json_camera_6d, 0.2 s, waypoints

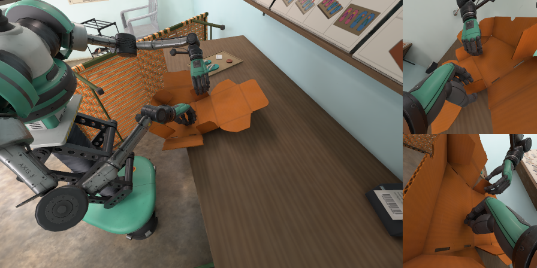R -61 -47 781, 45 54 71, 19 -83 52, 0, tips 12 49 121, 21 45 123, 3 50 125, -12 51 122, -28 53 109. L -13 -209 862, 15 77 62, -7 -62 79, 29, tips 15 -25 124, 21 -69 125, 4 -69 125, -13 -70 121, -28 -72 109. Base. Camera 1369, -4 -66 -75
{"right": {"position": [-0.061, -0.047, 0.781], "rotation": [-0.874, 0.091, 0.477, 0.194, -0.835, 0.515], "gripper": 0.000, "thumb": [0.012, 0.049, 0.121], "index": [0.021, 0.045, 0.123], "middle": [0.003, 0.050, 0.125], "ring": [-0.012, 0.051, 0.122], "little": [-0.028, 0.053, 0.109]}, "left": {"position": [-0.013, -0.209, 0.862], "rotation": [-0.986, 0.164, 0.042, -0.069, -0.616, 0.785], "gripper": 0.029, "thumb": [0.015, -0.025, 0.124], "index": [0.021, -0.069, 0.125], "middle": [0.004, -0.069, 0.125], "ring": [-0.013, -0.070, 0.121], "little": [-0.028, -0.072, 0.109]}, "base": [0.000, 0.000, 0.000]}

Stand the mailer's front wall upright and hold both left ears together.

{"right": {"position": [-0.061, -0.036, 0.790], "rotation": [-0.879, 0.089, 0.469, 0.198, -0.827, 0.526], "gripper": 0.000, "thumb": [0.021, 0.079, 0.102], "index": [0.019, 0.029, 0.114], "middle": [0.005, 0.039, 0.119], "ring": [-0.012, 0.051, 0.122], "little": [-0.027, 0.053, 0.110]}, "left": {"position": [-0.011, -0.209, 0.862], "rotation": [-0.986, 0.161, 0.039, -0.069, -0.614, 0.786], "gripper": 0.020, "thumb": [0.015, -0.030, 0.124], "index": [0.021, -0.065, 0.125], "middle": [0.004, -0.064, 0.125], "ring": [-0.013, -0.065, 0.121], "little": [-0.028, -0.068, 0.109]}, "base": [0.000, 0.000, 0.000]}
